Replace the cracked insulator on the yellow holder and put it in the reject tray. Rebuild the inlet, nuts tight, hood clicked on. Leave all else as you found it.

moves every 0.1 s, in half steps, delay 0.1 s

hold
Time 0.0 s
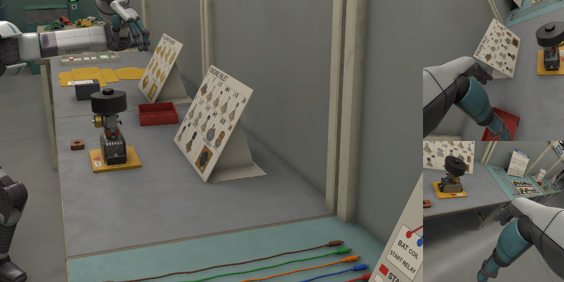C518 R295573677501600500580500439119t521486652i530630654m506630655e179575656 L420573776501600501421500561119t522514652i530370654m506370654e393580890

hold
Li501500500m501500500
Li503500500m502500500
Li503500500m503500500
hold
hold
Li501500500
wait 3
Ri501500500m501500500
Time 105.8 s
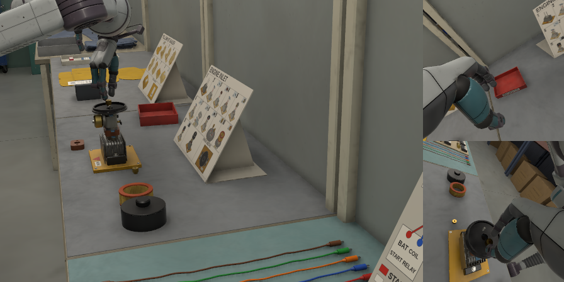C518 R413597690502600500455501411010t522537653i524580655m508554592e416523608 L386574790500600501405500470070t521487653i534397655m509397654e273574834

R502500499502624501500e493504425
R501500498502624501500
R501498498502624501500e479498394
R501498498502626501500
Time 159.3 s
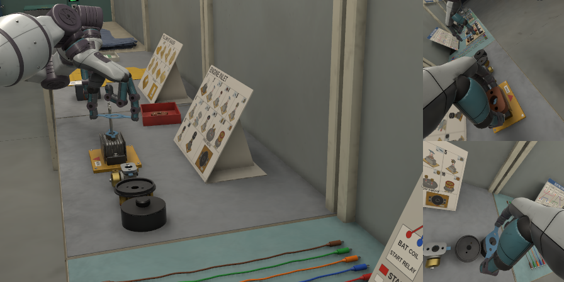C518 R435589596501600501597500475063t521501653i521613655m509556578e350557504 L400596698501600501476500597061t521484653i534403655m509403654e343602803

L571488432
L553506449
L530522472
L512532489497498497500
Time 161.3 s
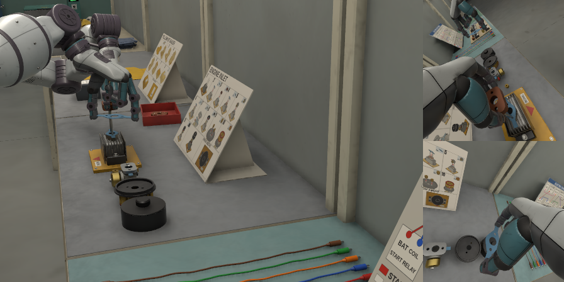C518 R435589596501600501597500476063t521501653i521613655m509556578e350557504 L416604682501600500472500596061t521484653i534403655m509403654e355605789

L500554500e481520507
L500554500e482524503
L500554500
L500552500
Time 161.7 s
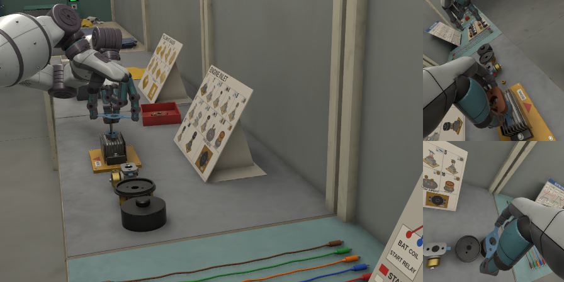C518 R435589596501600501597500476063t521501653i521613655m509556578e350557504 L416615682501600500472500596061t521484653i534403655m509403654e352610790

L500542500
L500528500
L500514500502500499500
hold
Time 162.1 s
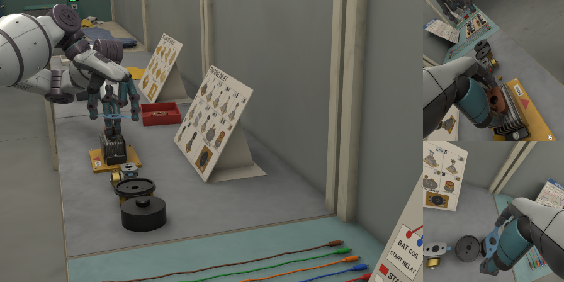C518 R435589596501600501597500476063t521501653i521613655m509556578e350557504 L416624682501600500472500596061t521484653i534403655m509403654e349615791

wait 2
L500502500t501488499i499505499m500505499
L500500500t500496500i500502500m500502500
Lt500501500i500499500m500499500
hold
L500500500t500501500i500499500m500499500
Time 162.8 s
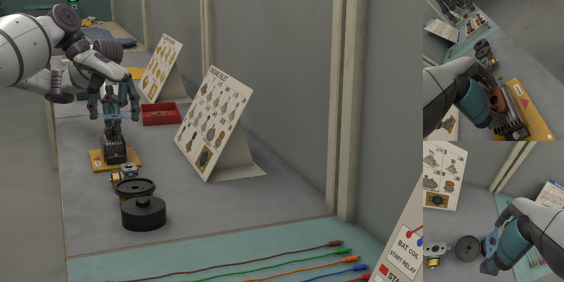C518 R435589596501600501597500476063t521501653i521613655m509556578e350557504 L416624682501600501472500596064t521486653i534402654m509402654e349615791

Li500499500m500499500
Lt500503500i500497500m500497500
Lt500504500i500495500m500495500
Lt500503500
Lt501500500
Lt501498500i499499500
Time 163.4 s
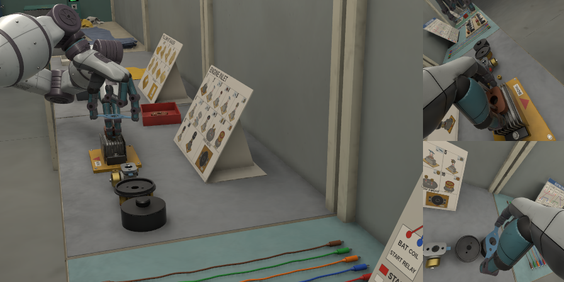C518 R435589596501600501597500476063t521501653i521613655m509556578e350557504 L416624682501600501472500596072t521490653i534397654m509397654e349615791

L500496500t501500500i499498500m500498500
L500484500t500503500i500495500m500495500
L500466500
L500440500i500497500
L500416500
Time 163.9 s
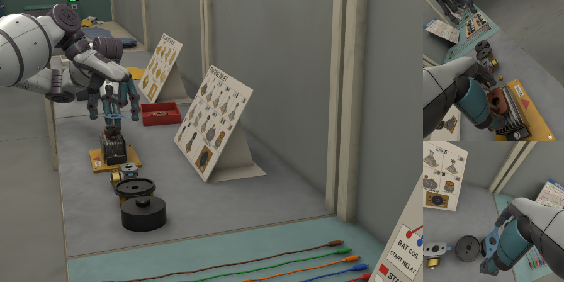C518 R435589596501600501597500476063t521501653i521613655m509556578e350557504 L416620682501600501472500596078t521491653i534393655m509393654e350613790

L500404500
R498500501 L499406504
R497500513500506500500 L495416522501492502500
R492500533500512500500 L491428544498480501500
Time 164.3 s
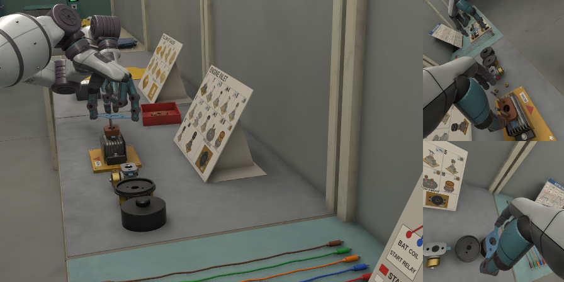C518 R435589596501600501597500476063t521501653i521613655m509556578e350557504 L416602682501600501472500596080t521492653i534392655m509392654e356604790

R486502566498522501500e570450538 L480452582498466501500
R479502594498530501500e599424563 L471470611500454500500e423476584
R476504614498536501500e620406589 L468480624501448502500e406476590
R476502616498540499500e623398609 L467482622501448502500
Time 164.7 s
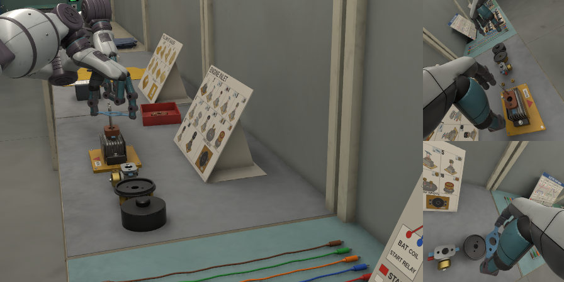C518 R432590608500600501592500462063t521501653i521613655m509556578e363547511 L412591697501600501451500587080t521492653i534392655m509392654e348597801

R476506614498540501500e621408626 L468482618501450502500
R475504612500540500500e612418636 L470482615502450499500
R476504614501540502500e602428645 L468480618502450499500
R475502618499540502500e594438655 L467480620501448502500
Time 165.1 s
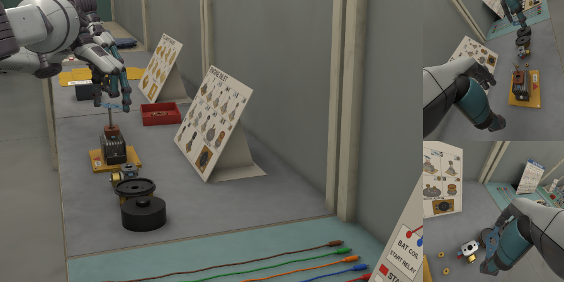C518 R427591632502600501578499437063t521501653i521613655m509556578e387529535 L406587723501600501422500563080t521492653i534392655m509392654e327592817

R473504621498540501500e583450662 L466480624501446502500
R474504624498542501500e572460665 L467480628502446499500
R474504622498542501500e559470663 L467478626502446499500
R473504621501540502500e539464657 L466478624502446501500
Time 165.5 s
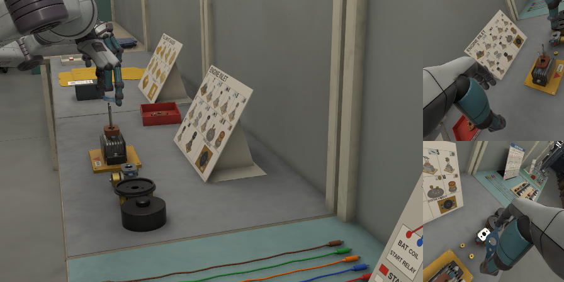C518 R421592657502600500556499417063t521501653i521613655m509556578e405518568 L399583749500600500404500528080t521492653i534392655m509392654e304586828

R476508607501536502500e511442648 L467480620501448502500
R481514587500530500500e500450622 L468480618502450499500
R487522561500522500500e505484583 L472482600502456499500
R493532531e511510541 L481488569502468499500
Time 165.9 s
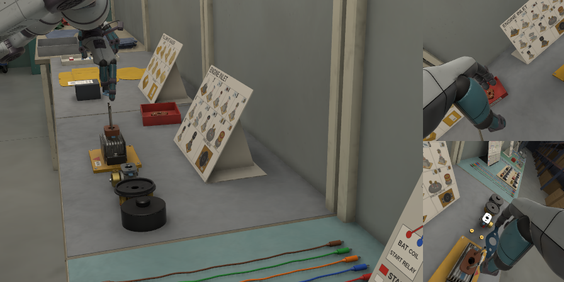C518 R416594679501600499532499405063t521501653i521613655m509556578e409508599 L392578775500600500400500490080t521492653i534392655m509392654e284578833

R500530508502504501500e508514514 L493494537502482501500
R503518497 L499498513
hold
hold
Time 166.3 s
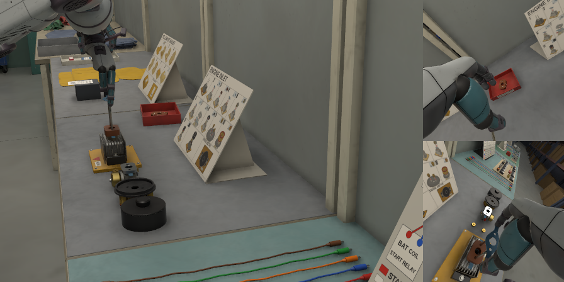C518 R415599683501600500527499404063t521501653i521613655m509556578e411510605 L389577785499600500403499474080t521492653i534392655m509392654e278575834

hold
hold
R500506500
R500514500
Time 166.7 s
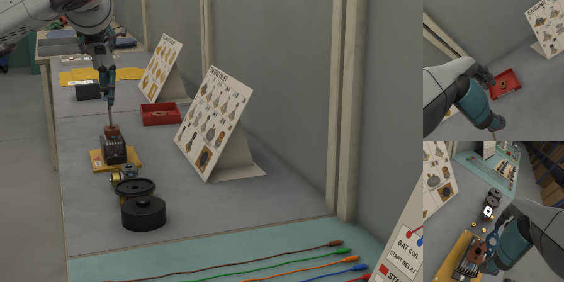C518 R415599683501600500527500404063t521501653i521613655m509556578e411510604 L389576785499600501403500475080t521492653i534392655m509392654e278575834

R500516500
R500514500
R500512500
R500508500
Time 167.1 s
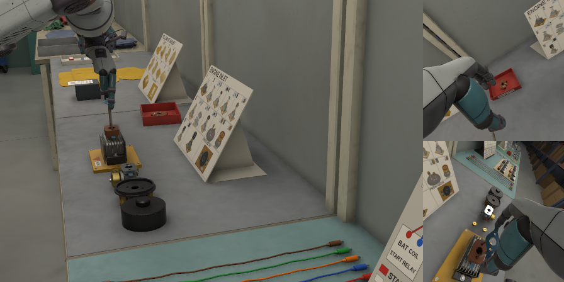C518 R415602683501600500527500404063t521501653i521613655m509556578e412512605 L389576785499600501403499475080t521492653i534392655m509392654e278575834

R500504500
hold
R500502500
R501502502
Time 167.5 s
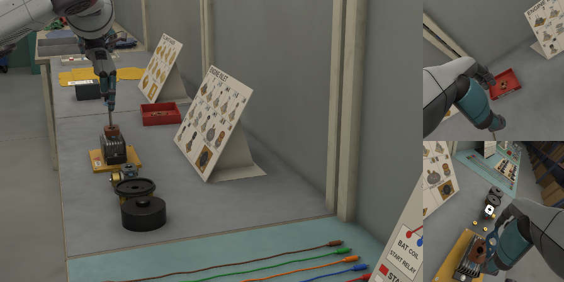C518 R415603683501600500527500404063t521501653i521613655m509556578e412512605 L389576785499600501403500475080t521492653i534392655m509392654e278575834

hold
hold
R498500501
hold
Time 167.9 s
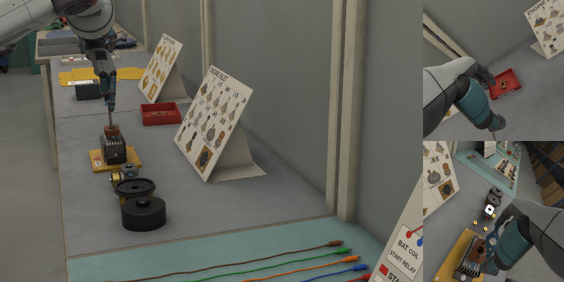C518 R415603684501600500527500404063t521501653i521613655m509556578e412512605 L389576785499600501403500475080t521492653i534392655m509392654e278575834

R499502498
hold
hold
hold
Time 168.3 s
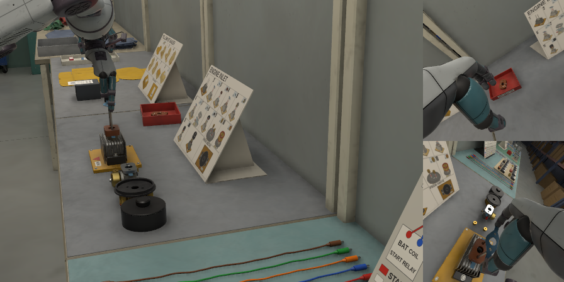C518 R415604683501600500527500404063t521501653i521612655m509556578e412513605 L389576785499600501403500475080t521492653i534392655m509392654e278575834

R500502500
R500504500
hold
hold
hold
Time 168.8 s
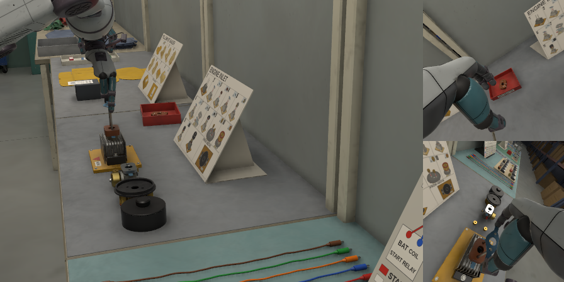C518 R415604683501600500527500404063t521501653i521612655m509556578e412513605 L389576785499600501403499475080t521492653i534392655m509392654e278575834

R500514500
R500530500
R500546500
R502554499e510520514
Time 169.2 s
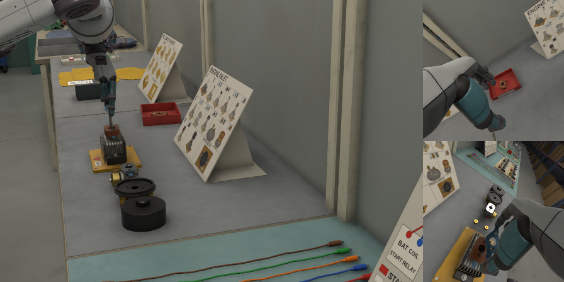C518 R415608683501600500527500404063t521501653i521613655m509556578e413515606 L389576785499600501403500475080t521492653i534392655m509392654e278575834

R500558500e510522516
R500554500
R500546500
R500532500
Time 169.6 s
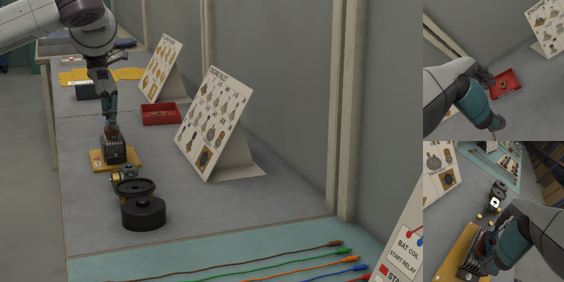C518 R415620683500600500527500404063t521501653i521612655m509556578e415520609 L389576785499600501403500475080t521492653i534392655m509392654e278575834

R500516500
hold
hold
hold
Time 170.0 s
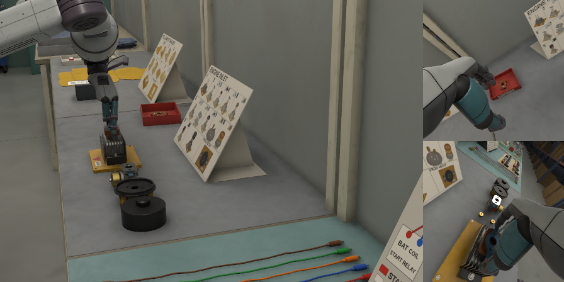C518 R415623684501600500527500404063t521501653i521612655m509556578e416523609 L389576785499600501403500475080t521492653i534392655m509392654e278575834

hold
Rt500505500i501496500
R500498500t500501500i500500501
Rt500499500i500501500
hold
Rt500499500i500501500
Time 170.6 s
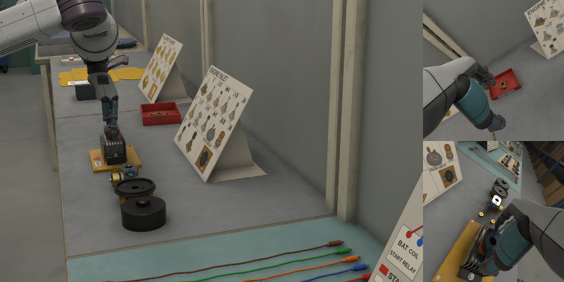C518 R415623684501600500527500404065t521500653i521614655m509556578e416522609 L389576785499600501403500475080t521492653i534392655m509392654e278575834

Rt500499500
Rt500495500i500505500m500500501
Rt500496500i500505500m500499506
Rm500498509
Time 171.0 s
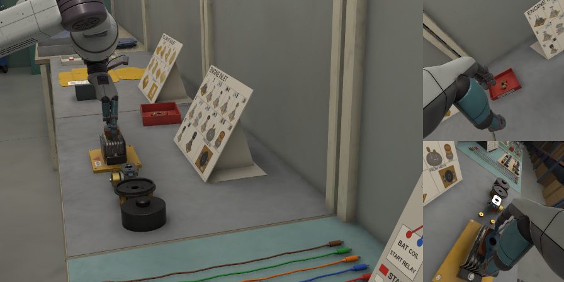C518 R415623684501600500527500404069t521497653i521616655m509556578e416522609 L389576785499600501403500475080t521492653i534392655m509392654e278575834

R500498500i500502499m500498509
R500484500m500500507
R500466500m500501505
R500440500i500501500m500501504
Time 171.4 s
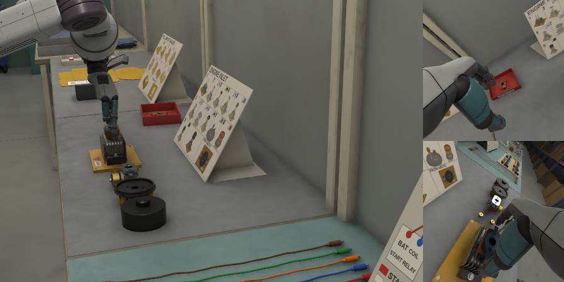C518 R415622684501600500527500404072t521495653i521620654m509553589e416522609 L389577785499600501403499475080t521492653i534392655m509392654e278575834

R500420500e480454487
R500410500
R499410498500498500500
R504424484498488501500
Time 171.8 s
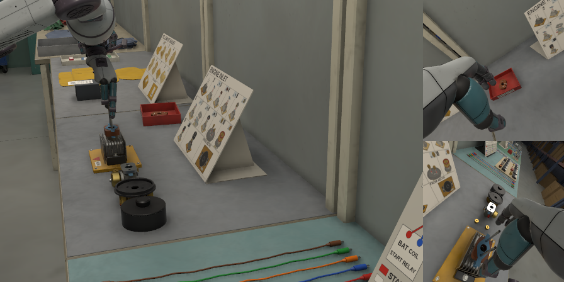C518 R415606683501600500527500404073t521495653i521621654m509554593e412513606 L389576785499600501403499475080t521492653i534392655m509392654e278575834

R511440464498474501500
R522468432500454500500e476486401
R529490406500436500500e467496364
R531508395500428500500e458508344
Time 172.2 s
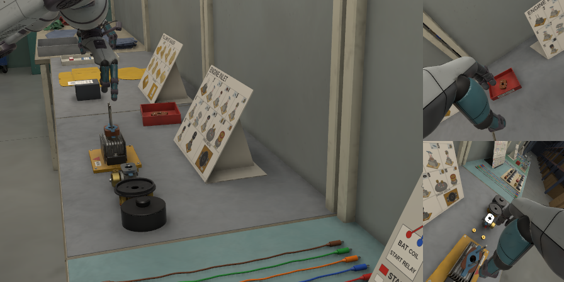C518 R418593676501600500544499410073t521495653i521621654m509554593e408508593 L389577785499600501403500475080t521492653i534392655m509392654e278575834

R527518398500428500500e451528333
R525532407502428499500e445552335
R526546417502430499500e440572338
R525556421502432499500e431586344
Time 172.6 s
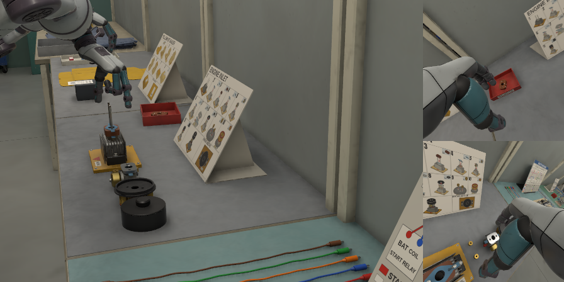C518 R424597655500600500583500444073t521495653i521621654m509554593e398513559 L389576785500600501403500475080t521492653i534392655m509392654e278575834

R521562422502432499500
R520566425502432499500
R519570429502434499500
R518574435504440499500e402624393
